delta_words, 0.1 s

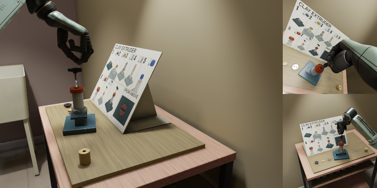R -225 121 793, 0 100 -1, 95 0 31, 0, tips 22 59 138, 29 70 146, 7 67 143, -13 48 75. Camera 376, 0 29 96, 100 1 0

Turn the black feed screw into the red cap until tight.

R left 3 up 1 near 1 ccw 9 open 21t498475510i501509504m501512506r500500505
